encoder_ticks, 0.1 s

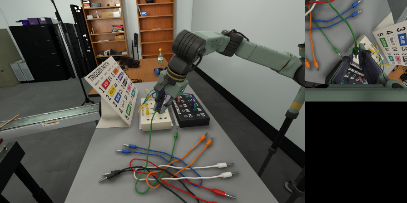R joints 7 110 -91 74 -94 94 4, 826 273 155, 37 -15 -92, 80 -45 40, 13. Torso joints 599. Base. Camera 736 733 447, 22 -84 -49, -97 -22 -6
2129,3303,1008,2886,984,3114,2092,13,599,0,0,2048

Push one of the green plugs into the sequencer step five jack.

2226,3310,1055,2953,977,3052,2150,0,599,0,0,2048
